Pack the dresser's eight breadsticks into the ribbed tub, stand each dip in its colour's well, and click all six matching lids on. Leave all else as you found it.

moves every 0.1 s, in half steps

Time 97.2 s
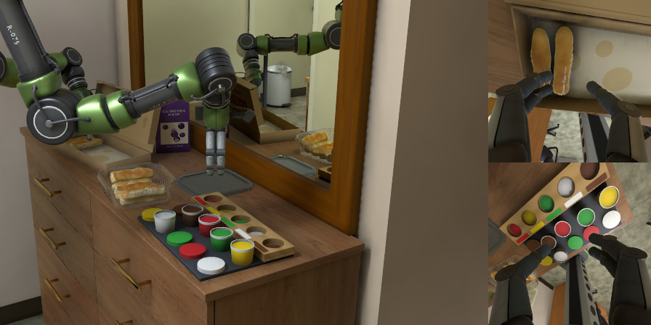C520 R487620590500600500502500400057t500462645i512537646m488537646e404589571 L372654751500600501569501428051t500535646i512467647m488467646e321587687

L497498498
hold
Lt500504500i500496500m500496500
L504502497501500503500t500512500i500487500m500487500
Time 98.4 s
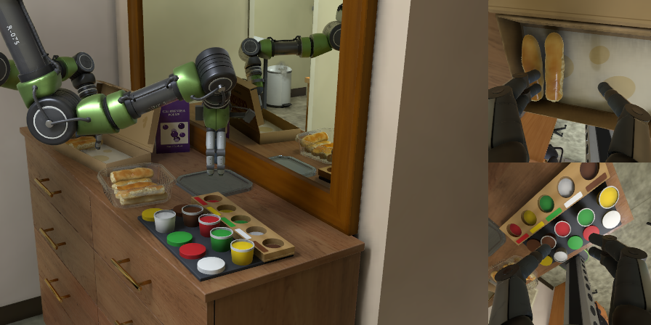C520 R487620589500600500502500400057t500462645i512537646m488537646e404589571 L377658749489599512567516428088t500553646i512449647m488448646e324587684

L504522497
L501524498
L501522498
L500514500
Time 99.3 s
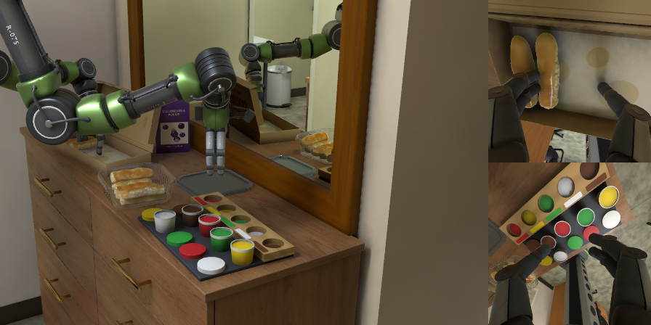C520 R487620589500600500502500400057t500462645i512537646m488537646e404589571 L378662749489599512567516427087t500552646i512448647m488448646e325587685

L505504491509498508500t500489500i500511500m500513500
L506502490513500510500t500488500i500512500m500513500
L506504490511500509500t500488500i500512500m500512500
L503504490510500510500t500497500i500502500m500501500
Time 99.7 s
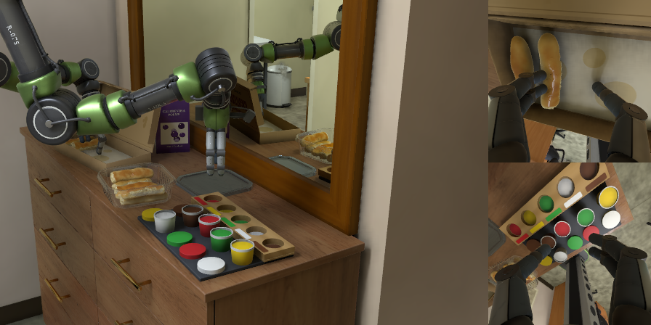C520 R487620589500600500502500400057t500462645i512537646m488537646e404589571 L380662748485598516566522428066t500542645i512459647m488459646e326587683

L502504492509500509500t500496500i500503500m500504500
L502504492509500509500t500493499i500506499m500507499
L502504492509500508500t500491499i500508499m500509499
L502504492509500508500t500491499i500508499m500508499
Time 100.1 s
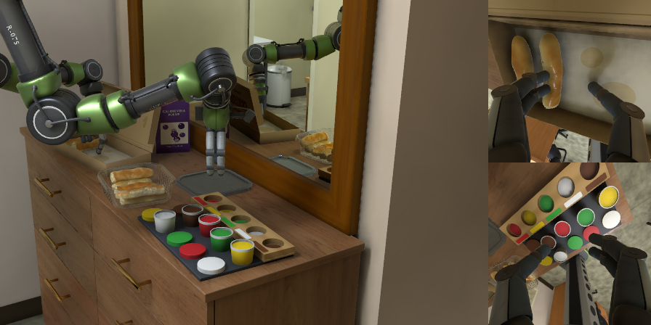C520 R487620589500600500502500400057t500462645i512537646m488537646e404589571 L381662747481596521565529429054t500535644i512464646m488465646e326588681

L502502492509500508500t500492500i500508500m500508500
L502502492507500508500t500494500i500508500m500508500
L502502492508500507500t500504501i500500501m500499501
hold
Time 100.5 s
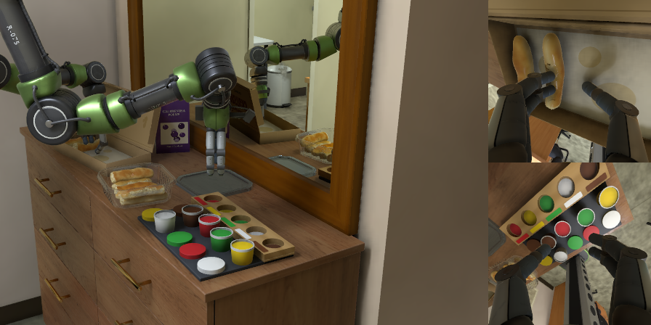C520 R487620589500600500502500400057t500462645i512537646m488537646e404589571 L381662746476594526563535431040t500528644i512470646m488471646e327588680

Lt500507502i500496501m500495502
L499502497498500499500t500507501m500497501
L500502496495500497500t500508501
L505498491489500491500t500509501
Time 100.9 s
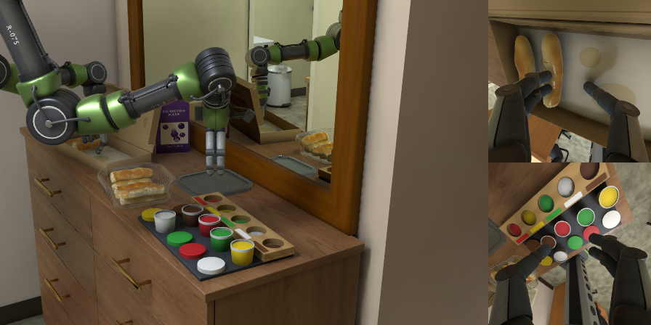C520 R487620589500600500502500400057t500462645i512537646m488537646e404589571 L381662745476594526563535431048t500530645i512466647m488465647e327588679

L507494488483500486500
L502482492480500482500t500508502
L493470501478500481500i500501500m500501500
L472462514476500477500t500498500
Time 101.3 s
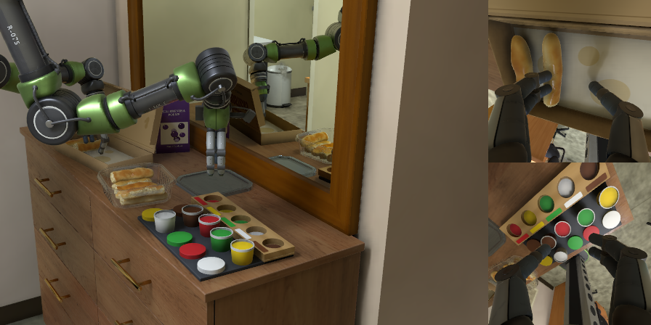C520 R487620590500600500502500400057t500462645i512537646m488537646e404589571 L383660744484597517566523428057t500539646i512466647m488465647e326588681

L453464526474500476500t500495499i500502499
L447470532474500476500m500501499
L454476529478500481500
L470486517486500488500
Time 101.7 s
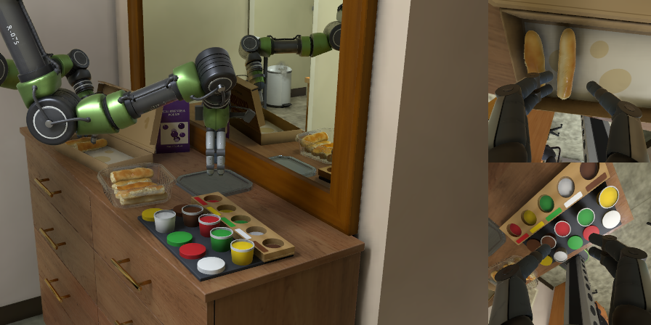C520 R487620589500600500502500400057t500462645i512537646m488537646e404589571 L376655748497600503568504426050t500535646i512468646m488467646e323587685

hold
Li500499500
hold
hold
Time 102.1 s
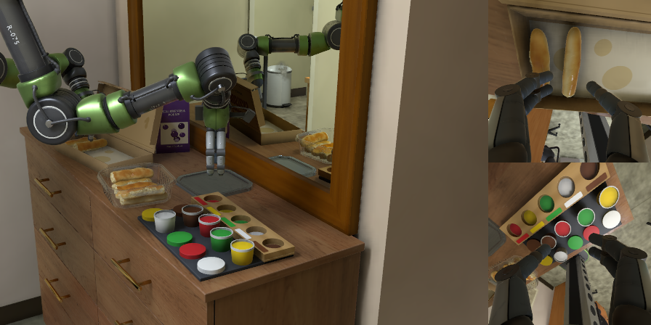C520 R487620590500600500502500400057t500462645i512537646m488537646e404589571 L374654749500600500568500426050t500535646i512467646m488467646e322587686

L498498499
L502508501t500495500i500504500m500504500
L509526508500502500500
L514542508t500495500i500504500m500505500
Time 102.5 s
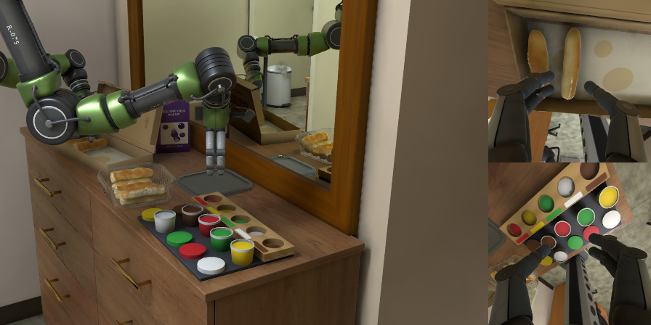C520 R487620590500600500502500400057t500462645i512537646m488537646e404589571 L375656750500600500567500426044t500531646i512470646m488470646e322587687

L510552506t500495500i500504500m500504500
L503546502t500496500i500504500m500505500
Lt500499500i500501500m500501500
Lt500496499i500502500m500502500
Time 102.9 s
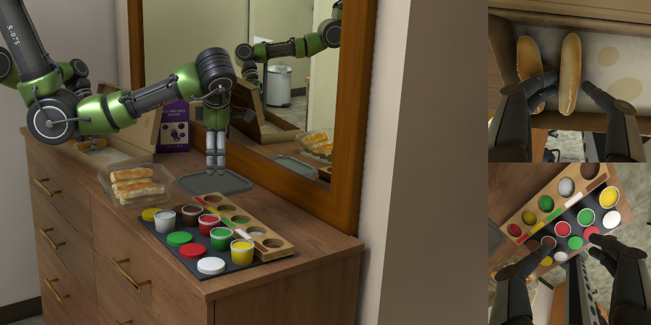C520 R487620590500600500502500400057t500462645i512537646m488537646e404589571 L376663750500600500567500426036t500527646i512473646m488474646e324585690

L497502498t500499500i500502500m500502500
Lt500497499
Lt500501500
hold
Lt500497500i500503500m500503500
L495502502i500504500m500504500
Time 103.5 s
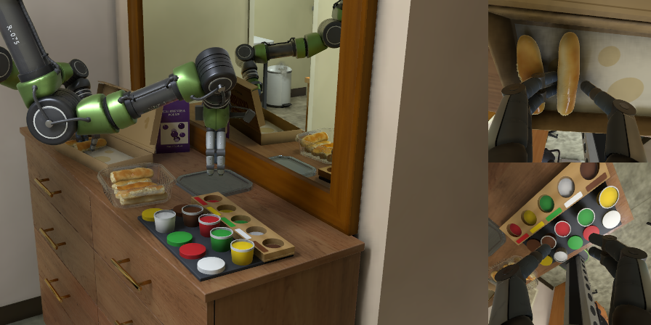C520 R487620590500600500502500400057t500462645i512537646m488537646e404589571 L376663750500600500567500426032t500525645i512476646m488476646e324585690

L492504502500498500500t500496500m500504500
Lt500496500i500504500m500504500
Li500504501m500504501
Lt500496500
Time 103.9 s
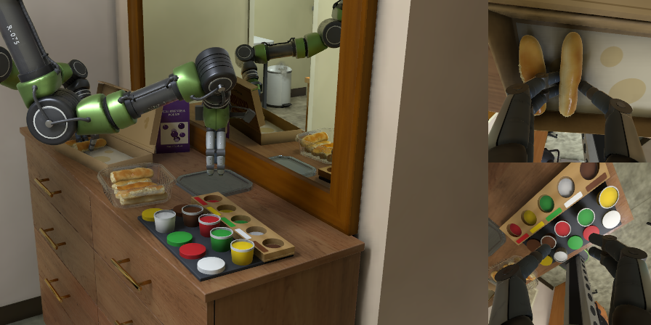C520 R487620589500600500502500400057t500462645i512537646m488537646e404589571 L375664751500600500568501426023t500520645i512480646m488481647e324585690

Lt500498500i500501500m500501500
Lt500497500i500502499m500502499
hold
Lm500502499
hold
L497490498
L495472497
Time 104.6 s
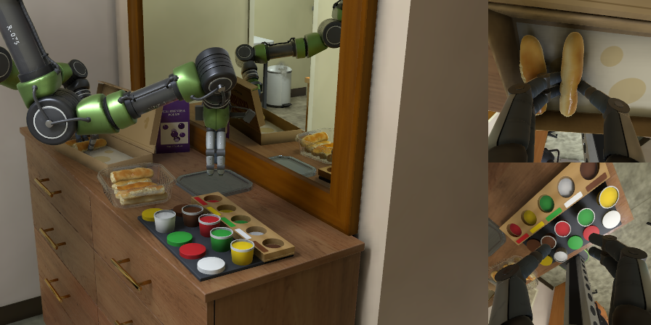C520 R487620590500600500502500400057t500462645i512537646m488537646e404589571 L375663751499600500568501426019t500518645i512482646m488483646e324585690

L496450486498502499500
L501430473497504498500
L513420452492508498500
L527418428487510499500
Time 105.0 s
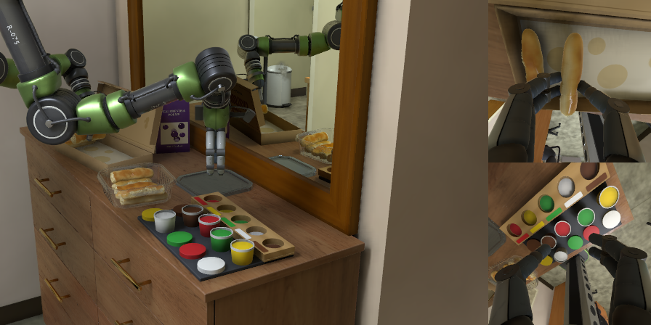C520 R487620590500600500502500400057t500462645i512537646m488537646e404589571 L376653746500600498566498425019t500518645i512482646m488483646e322587686

L542428409484512500500
L557448394485512503500
L570470390486512504500
L578488390488512505500
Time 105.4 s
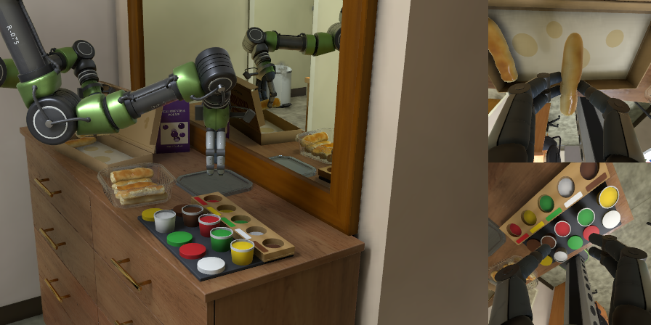C520 R487620589500600500502500400057t500462645i512537646m488537646e404589571 L386644729498599490561493421019t500518645i512482646m488483646e323589680

L584498391491512504500
L586500392494512503500
L587500393497512501500
L587498393501510498500
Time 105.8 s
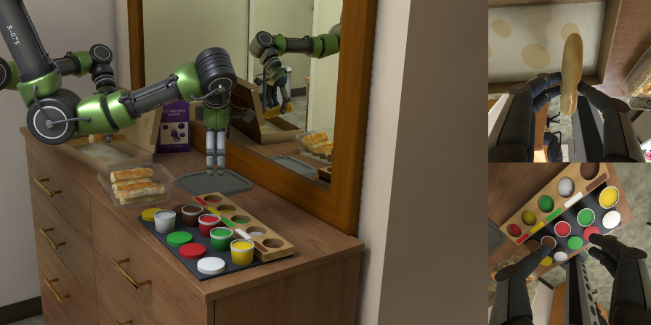C520 R487620590500600500502500400057t500462645i512537646m488537646e404589571 L401645712495599487555492417019t500518645i512482646m488483646e328588676

L586496392502510497500
L582492390505510496500
L577488387505510496500
L572486384506510494500
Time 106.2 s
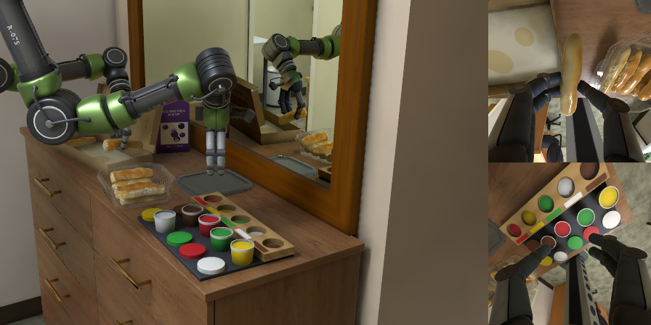C520 R487620589500600500502500400057t500462645i512537646m488537646e404589571 L415643694496599490550494414018t500518645i512482646m488483646e332588672

L568486382504510493500
L565486380504510493500
L559488377502508492500
L556488375502508492500
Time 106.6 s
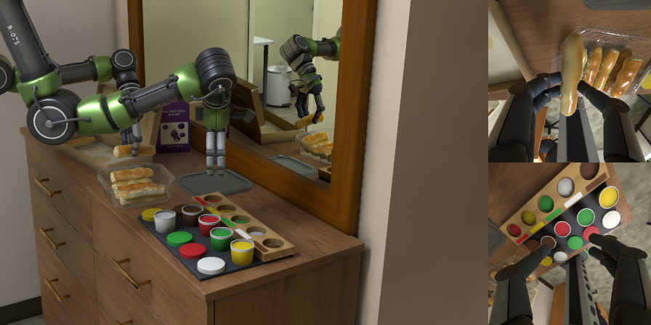C520 R487620589500600500502500400057t500462645i512537646m488537646e404589571 L426642674499600493545494411018t500518645i512482646m488483646e336588667

L548490385502506492500
L540492401501506494500
L526496430500504496500
L511498460
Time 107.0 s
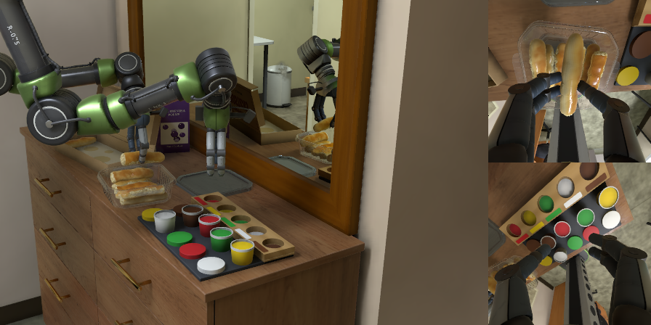C520 R487620589500600500502500400057t500462645i512537646m488537646e404589571 L433641658501600494542494409018t500518645i512482646m488483646e339587662

L502498485
L497498496499500497500
L497498501
hold
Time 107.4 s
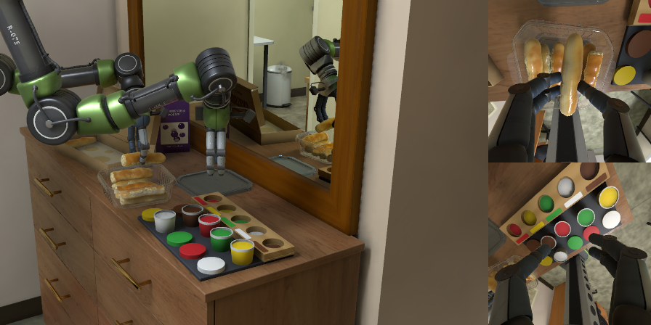C520 R487620589500600500502500400057t500462645i512537646m488537646e404589571 L434641657503600494542494409018t500518645i512482646m488483646e339587662

L496502500498500499500
L491518491491500495500
L486540483485502494500
L487564479483502493500
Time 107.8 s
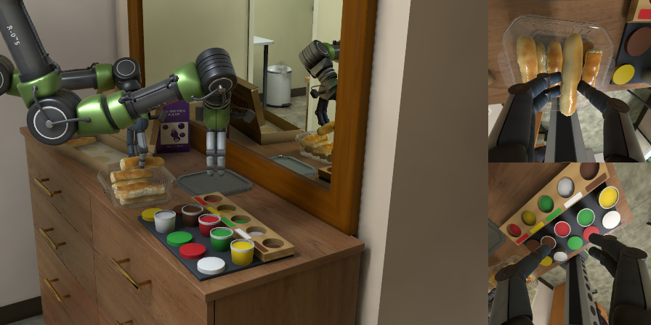C520 R487620589500600500502500400057t500462645i512537646m488537646e404589571 L433644655505599489541488410018t500518645i512482646m488483646e338588662

L490576481486502492500
L494570485491500495500
L496556491
L498532495
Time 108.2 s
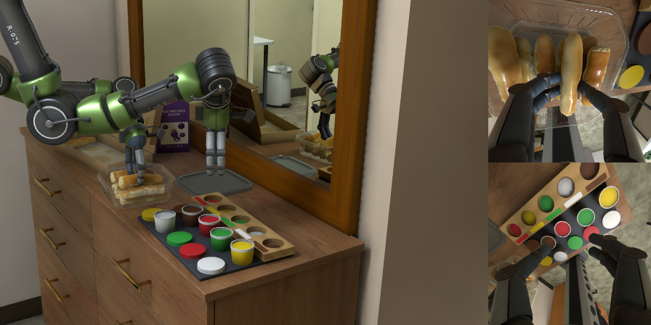C520 R487620589500600500502500400057t500462645i512537646m488537646e404589571 L432656653507599484541483410018t500518645i512482646m488483646e337588662

hold
hold
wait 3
L497496501
L497492501t500501499i500499500m500499500
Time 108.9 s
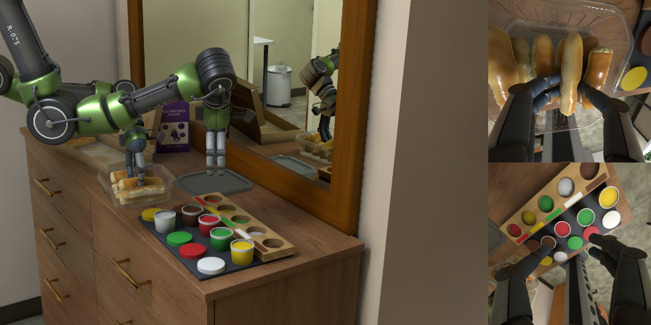C520 R487620589500600500502500400057t500462645i512537646m488537646e404589571 L432657653507598484541483410018t500518645i512482646m488483646e337588662

L497486501t500505500i500496500m500495500
L495478504t500508500i500493500m500493500
L490464510
L482454524502498501500
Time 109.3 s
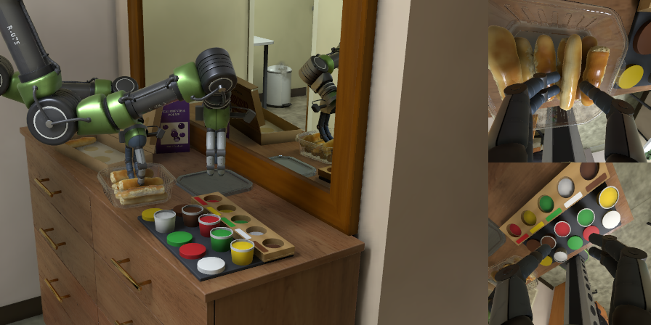C520 R487620589500600500502500400057t500462645i512537646m488537646e404589571 L432654653507598484541483410031t500525645i512476646m488477646e337588662

L463452553505496503500
L447458583509494505500
L431468606511492509500
L423478617513492510500
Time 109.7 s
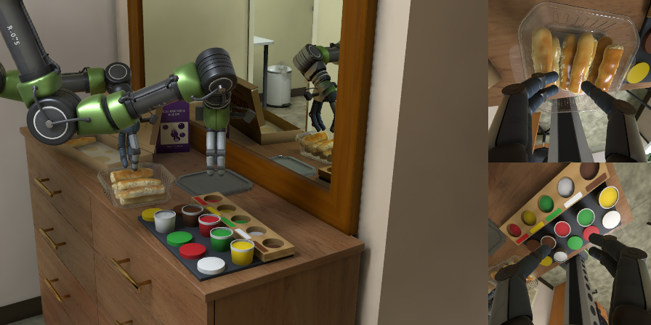C520 R487620589500600500502500400057t500462645i512537646m488537646e404589571 L425647664505599488543487411034t500526645i512475646m488476646e331590663

L420488623513490510500
L417494623513490510500
L417496623513490510500
L415498622513490510500
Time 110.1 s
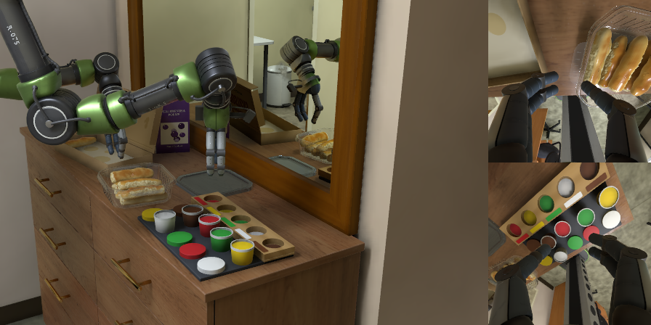C520 R487620589500600500502500400057t500462645i512537646m488537646e404589571 L412645684501600495549495413034t500526645i512475646m488476646e324591665

L417500623513490510500
L417500623513490510500
L415502622514490508500
L415502622514488508500
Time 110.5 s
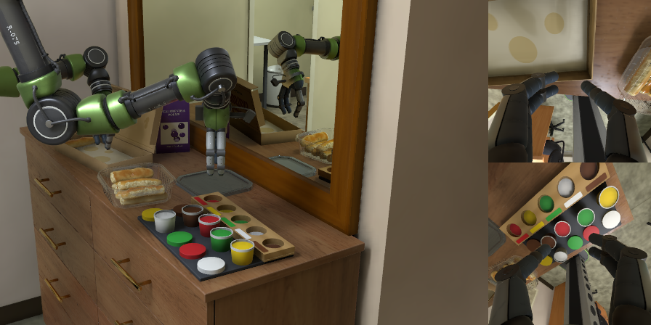C520 R487620589500600500502500400057t500462645i512537646m488537646e404589571 L398645705496600502554504416034t500526645i512475646m488476646e321591667

L415502620514488508500
L416502621513488510500
L415500620513488510500
L415500620516488509500
